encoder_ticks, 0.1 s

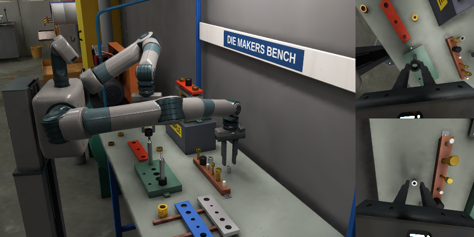R joints 101 13 -117 58 -67 76 -60, 769 -129 58, 0 0 -100, -99 -15 0, 36. L joints 120 9 -97 115 -63 76 4, 415 -54 211, 0 0 -100, 99 -11 0, 35. Torso joints 669. Base. Camera 394 -1531 832, 10 93 -36, 99 -11 -2
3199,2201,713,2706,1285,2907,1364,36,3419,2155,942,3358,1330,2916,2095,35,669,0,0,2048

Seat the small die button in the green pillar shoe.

3192,2197,712,2700,1283,2904,1363,36,3410,2155,933,3366,1318,2908,2099,25,669,0,0,2048
